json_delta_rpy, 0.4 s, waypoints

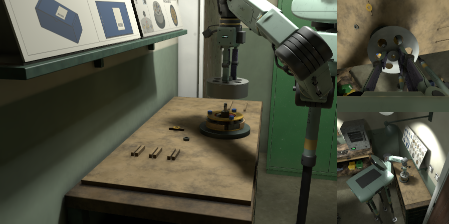R 480 -99 1047, 0 0 -100, -70 -72 0, 28. Camera 997 931 1244, -29 -92 -27, -95 30 -1

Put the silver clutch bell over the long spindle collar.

{"arm": {"position": {"x": 17.6, "y": 29.7, "z": -44.4}, "rotation": {"roll": 0.2, "pitch": 0.0, "yaw": -0.8}, "grip": 0.16}}
